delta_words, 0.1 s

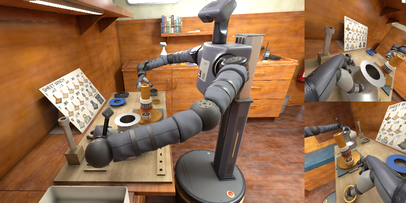R -44 394 1015, 59 62 -52, -66 0 -75, 62, tips 15 -6 124, 15 99 125, 7 43 74, -10 40 66, -21 40 59. L -157 367 515, 41 47 78, 89 -1 -46, 44, tips 15 -6 125, 15 -87 126, 6 -43 74, -10 -40 66, -21 -40 59. Base. Camera 510, -2 43 90, 100 4 0

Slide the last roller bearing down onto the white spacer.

R right 9 down 15 away 60 ccw 13 close 1t500501500i500499500m500500499r500500500l500500500 L right 0 close 1t500501500i500500500m500500500r500500500l500500500 B500500500
